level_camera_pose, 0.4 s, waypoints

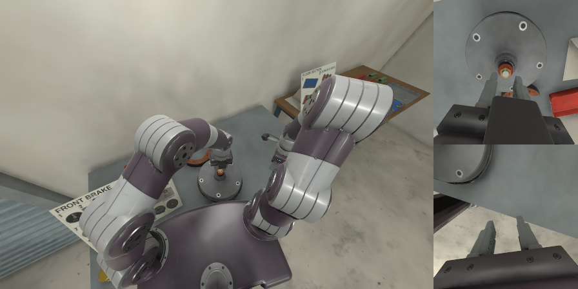R 269 600 325, 0 100 0, 51 0 86, 42. L 17 636 326, 0 100 2, -99 0 -14, 33. Base. Camera 845, 0 81 59, 100 0 0
R567650331500600500551500586042 L504659331500600502401500486033 B500500500

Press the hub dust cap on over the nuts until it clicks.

L493655329500600501404501472033
